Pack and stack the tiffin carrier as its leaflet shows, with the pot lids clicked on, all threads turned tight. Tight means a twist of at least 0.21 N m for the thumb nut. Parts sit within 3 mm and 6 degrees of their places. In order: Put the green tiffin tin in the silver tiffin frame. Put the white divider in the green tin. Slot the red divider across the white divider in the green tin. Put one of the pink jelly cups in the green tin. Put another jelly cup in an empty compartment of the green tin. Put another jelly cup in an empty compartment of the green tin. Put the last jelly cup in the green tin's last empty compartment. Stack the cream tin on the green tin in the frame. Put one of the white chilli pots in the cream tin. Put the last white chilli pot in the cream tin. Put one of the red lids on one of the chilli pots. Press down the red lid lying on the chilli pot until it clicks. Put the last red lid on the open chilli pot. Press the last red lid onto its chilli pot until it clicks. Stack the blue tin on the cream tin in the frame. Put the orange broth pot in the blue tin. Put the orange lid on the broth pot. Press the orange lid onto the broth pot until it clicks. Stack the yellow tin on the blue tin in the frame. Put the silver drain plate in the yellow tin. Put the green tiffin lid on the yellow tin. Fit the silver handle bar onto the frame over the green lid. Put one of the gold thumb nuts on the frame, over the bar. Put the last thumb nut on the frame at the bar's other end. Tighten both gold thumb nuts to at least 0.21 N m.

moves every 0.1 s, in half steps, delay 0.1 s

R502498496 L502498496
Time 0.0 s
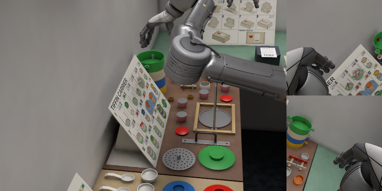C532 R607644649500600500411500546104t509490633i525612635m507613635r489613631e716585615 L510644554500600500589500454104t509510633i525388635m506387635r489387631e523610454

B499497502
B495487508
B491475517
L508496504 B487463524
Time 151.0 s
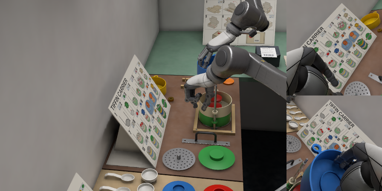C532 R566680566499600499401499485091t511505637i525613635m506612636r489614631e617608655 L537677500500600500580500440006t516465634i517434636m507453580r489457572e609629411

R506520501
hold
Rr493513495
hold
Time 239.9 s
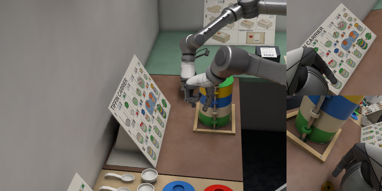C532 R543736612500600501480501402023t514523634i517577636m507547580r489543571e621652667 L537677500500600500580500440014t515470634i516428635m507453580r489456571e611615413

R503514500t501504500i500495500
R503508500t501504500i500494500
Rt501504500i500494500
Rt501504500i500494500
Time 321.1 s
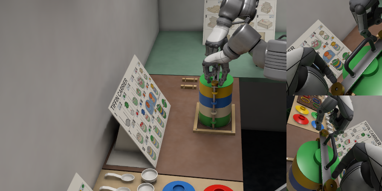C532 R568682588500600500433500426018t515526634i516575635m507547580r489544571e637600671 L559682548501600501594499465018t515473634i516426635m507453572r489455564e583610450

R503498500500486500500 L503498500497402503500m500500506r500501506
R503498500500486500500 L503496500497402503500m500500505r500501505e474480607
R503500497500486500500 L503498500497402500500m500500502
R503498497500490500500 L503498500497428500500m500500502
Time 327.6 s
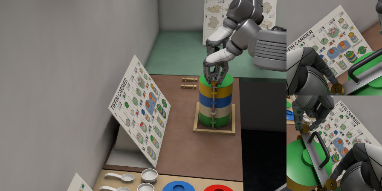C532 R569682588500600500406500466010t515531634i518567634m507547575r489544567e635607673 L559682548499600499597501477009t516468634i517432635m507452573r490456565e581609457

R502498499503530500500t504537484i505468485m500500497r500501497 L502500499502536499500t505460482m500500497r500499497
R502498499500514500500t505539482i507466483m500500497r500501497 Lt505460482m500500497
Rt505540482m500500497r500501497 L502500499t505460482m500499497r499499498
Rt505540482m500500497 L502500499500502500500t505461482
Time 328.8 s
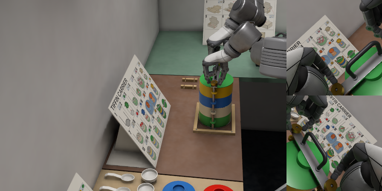C532 R569682588501600501407501462014t515528634i517569635m507548571r489545562e635607672 L558682548500600500592500461014t515471634i516429636m507452569r489455562e583611450

R501496502497460503500 Lt499504499m500500502r500501505
R500498500498488501500i500502500 L502500499500498500500i500497500m499501507r500501506
Rt500498500m500499503r500499503 Lm499502508r500501506
Rt500499500i499502500m500499506r500499505 Lt500500501m499501508r500500505
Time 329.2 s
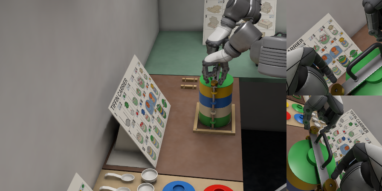C532 R569682588499600500416500446018t514526634i517572635m507547571r489544563e637606674 L558683548500600500593500464019t514475634i516425636m507454575r490456567e582611451

R504498499500498500500t501504501i499500501m500500509r500499508 L504496499500502500500t500497501i500504500m500499506r500500504
R507496499500492500500i499498501 L504496499500504500500t501496501i500506500
R506496498500490500500t501505500r500500504 L503496497500504500500t501495500i500506500
R503500497t501506500i500495500 L502498499t501494500i500506500
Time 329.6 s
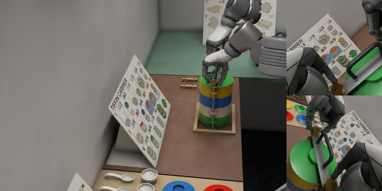C532 R570682588499600500418500442015t515529635i516571636m507547580r489543571e637606674 L558682548500600500593500462014t515471635i516429636m507453580r490456571e583611450

Rt500502500i500494500 L502500499t500499500i500506500
Rt500502499i500497499 Lt501491498i501509498m500500499
Rt502518495i503484495m500500498r500500498 Lt502475492i504524491m500500497r500500497
Rt504533487i506470487m500500496r500500497 Lt504461483i507536481m500500496
R504500499502516499500t506543480i508461480r500500497 L503500500500504500500t505459481i508538479r500500497e500496500
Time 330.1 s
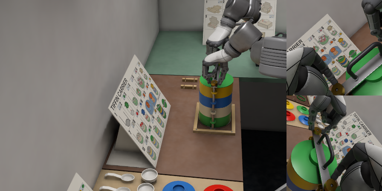C532 R569682588500600500419500442013t515529634i516569636m507547580r489544571e637606674 L558682548500600500592500462011t515470634i516432636m507453579r490456571e583611450

R504500499500542500500t505542481m500500497r500500497 L503500500500512500500t505458480i508540478m500500497r500500497
R503500497500558500500t505541481m500500497r500500497 L502500499500514500500t505458481i508540479m500500497r500500497
R500500497500558500500t505541481m500500497r500500497e470504476 L502500499500514500500t505459481m500500497r500500497
R500500497501542502500t505540481m500500497r500501497 L502500499500510500500t505460481m500500497r500500497
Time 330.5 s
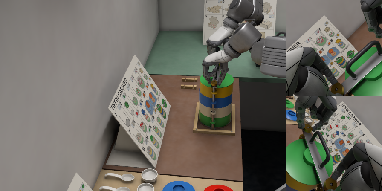C532 R570682588500600500405500469009t516532634i517567635m507548575r489544566e633607672 L558682548500600500590500456010t516468634i516432635m507452575r490456566e584610449

Rt505541481m500500497r500501497 L502500499500506500500t505460481m500500497r500499497
Rt505541481m500500497r500501497 Lt505460481m500500497r500499497
R500498500500502500500t505541481m500500497r500501497 Lt504460481m500500497
Rt505541481m500500497 Lt504460481m500500497r500499498
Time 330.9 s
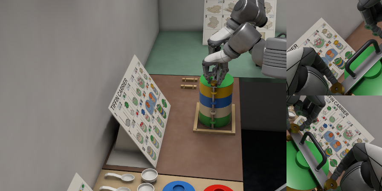C532 R570682588500600500402500482009t515532634i517567635m507548571r489545563e632607671 L558682548500600500588500453009t516467634i516431636m507452571r490455562e584611448

Rt505541481m500501497r500501498 Lt504460481m500499497
Rt502522493i503480493m500500499r500501500 Lt502479493i504523492m500500499
Rt500501500i500500501m500500502r500499501 Lt500501500i500501500m500500502r500501501
R502500499t500499500i500501500 Li500499500
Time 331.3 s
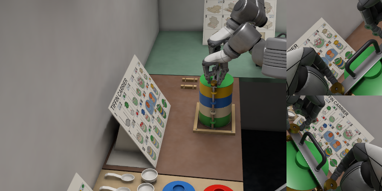C532 R570682588500600500402500482011t515530634i517567635m507548569r489546561e632607670 L558682548500600500588500453011t515468634i516431636m507452569r490455561e584611448

R502500499r500499501
Rt500500499i500501499 Lt500499500i500500499
Lt500500499i500499500
Rt500497499i500505500 Lt499504500i500496500
Rt499496500i499506501m500500502r500499504 Lt499505500i500494500m500500502r500501505
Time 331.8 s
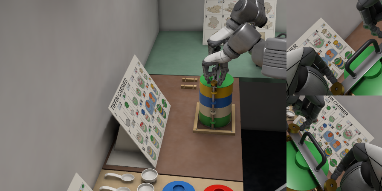C532 R570683588500600500402500483014t515528634i517569635m507548571r489545562e632607670 L558683548500600500588500452014t515471634i516428636m507452571r490456562e584611448

Rr500499506 Lt499505500i500496500m500499504r500501506
Rt500499500m499500506r500499506 Lt500501500i500499500m500501507r500501506
Rt500501500r500500505 L503498500m499501507r500500505
Rm499501504
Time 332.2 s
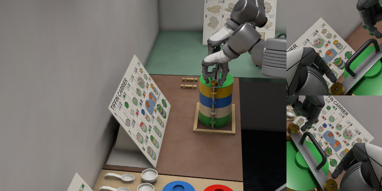C532 R569683588500600500402500483020t514525634i516575636m507548575r489544568e632607670 L558683548500600500588500452021t514475634i516424636m507453576r490457568e584611448

Rm500500502r500500502
Rm500500502r500500501 Lm500500501r500500501
Rm500500502r500500501 Lm500500501
Rm500500502
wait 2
R503498500500520500500t500501500m500499501 L503498500500546500500
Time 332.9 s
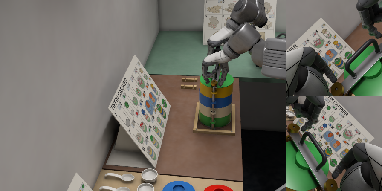C532 R570683588500600500402500483020t514526634i516575636m507548579r489544571e632607670 L558683548500600500588500452019t515474634i516424636m507453580r490457571e584611448

R503498500500536500500 L503496500500582500500e524496457
R502498496501528502500 L500494497503562500500
L499496498503524500500
hold
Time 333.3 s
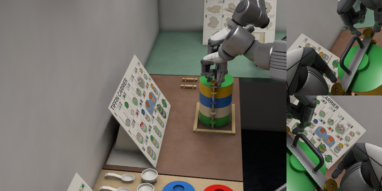C532 R570682587499600500400499500018t515527634i516575636m507547580r489544571e629607668 L558682548500600500562500422019t515474634i516424636m507453580r490457571e587610442

hold
hold
L504498499
R504498499t500502500i500495499 Lt501497500i500505499
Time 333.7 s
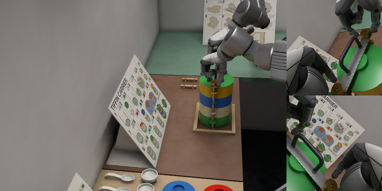C532 R570683588499600500400499500018t515527634i516575636m507547580r489544571e629607667 L558682548500600500562500422019t515474634i516424636m507453580r490457571e587610442

R504496499t500504501i500493500 L503496500t501496500i500507499
Lt501496500i500506500
R503500500t501504500i501495500 L504498502t501496500i500504500
Rt500500499i501496500 L503500500i500504500
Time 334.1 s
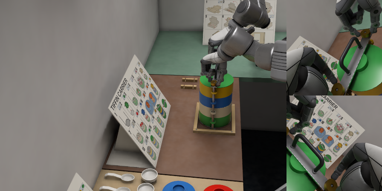C532 R570682588499600501400499500013t515529635i516570636m507547580r489544571e629607667 L558682548500600500562500422013t515471634i516429635m507453580r490457571e587610442

Rt502516495i503484495m500500499r500500499 Lt500501500i500505500
R503500500t503531489i505470487m500500497r500500497 Lt501487497i502514496m500500499r500500499
Rt505542481i507460478m500500496 L503500500t503471489i505528488m500500497r500500497
Rt505541481i507462479r500500497 Lt505459482i508538480
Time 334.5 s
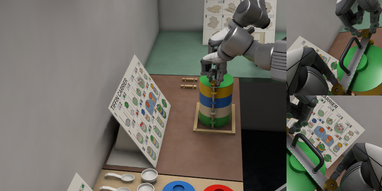C532 R570683588499600501400499500009t515531634i518567635m507547577r489544569e629607668 L558682548500600500562500422010t515469634i517433635m507453579r490457570e587610442

Rt505541481m500500497r500500497 Lt505460482i507536481m500500496r500500497
R504498499500512500500t505541482m500500497r500500497 L503498500500502500500t505459481i507537480m500500497r500500497
R503500500499532498500t505540482m500500497r500500497 L503500500500504500500t505460481m500500497r500500497
R503500500500536500500t505541481m500500497r500501497 Lt505460481m500500497r500500497
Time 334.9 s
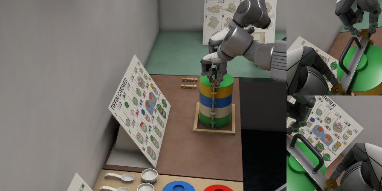C532 R570683588500600500400500507009t515531634i517567635m507547574r489544566e628607667 L558682548500600500561500421009t515468634i517433635m507453575r490457566e587610442

Rt505541481m500500497r500501497 Lt505460481m500500497r500499497
Rt505541481i507462480m500500497r500501497 Lt505460481m500500497r500499497
R503500500500502500500t505541481m500500497 Lt505460482m500500497
Rt505541481m500501497r500501498 Lt505460482m500500497r500499498
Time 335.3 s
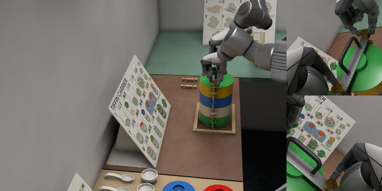C532 R570683588500600500402500519009t515531634i517567635m507547570r489545562e625606664 L558682548500600500561500420009t516468634i517433635m507453571r490456562e587610442

Rt506541481 Lt505460481m500499497
R502500499500514500500t506541481m500501499r500502499e489494483 Lt505460481r499499499
R503500500500538500500t506541481m500501499 L503502500500502500500t505460481m500499499r499499499
R503502500500542500500t506541482 L502502499500504500500t505460481r500498499
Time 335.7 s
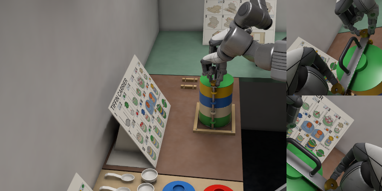C532 R570683588500600500405500530010t515531634i518567635m507548568r489547560e623605661 L558682548500600500560500420009t516468634i517433635m507452568r489455561e587610442

R502502499500524500500t506541481 Lt505460481r500499499
Rt506541481 Lt505460482i508538480
Rt506541481 L503502500t505461482
Rt506541481 Lt505461482
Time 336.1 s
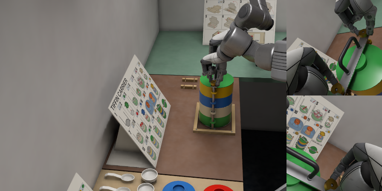C532 R570683588500600500408500539010t515531634i518566635m507549567r489547560e622605659 L558682548500600500559500419009t516468634i517433635m507452568r489453560e587610442

R502500499t503522493i503479492 L503500500t502479493i504521492
Rt500501500i500499500 Lt500501500i500501500
Rt500499500i500501500 Li500499500
hold
R503498500t500500499i500501500 L503498500t500500499i500500499
Li500500499
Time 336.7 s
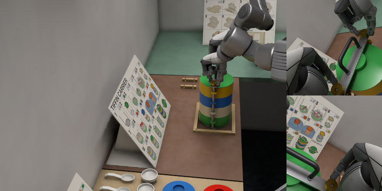C532 R570683588500600500408500540014t515528634i518569636m507549567r489547560e622605659 L558682548500600500559500419013t515470634i517430635m507452568r489453560e587610442

R503488500t500496500i500504500m500500501 L503486500t499504500i500496500m500500501r500500501
R503472500t499494500i499509499m500499506r500498505 L503470500t499508500i500491500m500502504r500502505
R505452503500496500500t499494500 L504450492500496500500t499507501m500501508r500503507
R507436512500486500500t500498500i499505500m500500506r500499506e536464519 L503434479500488500500t500503500i500496500m500502508r500503507e527458486
